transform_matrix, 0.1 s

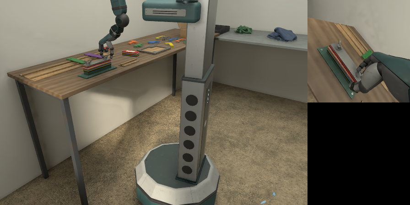R 458 13 940, 1 0 -100, 100 0 1, 26, tips 15 17 124, 16 72 125, 6 43 75. Base. Camera -331 1193 1325, 34 -83 -45, -93 -38 -1
matrix: 0.004 1.000 0.007 0.458 1.000 -0.004 -0.003 0.013 -0.003 0.007 -1.000 0.940; gripper: 0.026; thumb: 0.015 0.017 0.124; index: 0.016 0.072 0.125; middle: 0.006 0.043 0.075
base: 0.000 0.000 0.000

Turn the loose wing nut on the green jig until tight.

matrix: 0.059 0.998 0.005 0.465 0.998 -0.059 0.001 -0.008 0.002 0.004 -1.000 0.940; gripper: 0.027; thumb: 0.015 0.017 0.125; index: 0.015 0.075 0.125
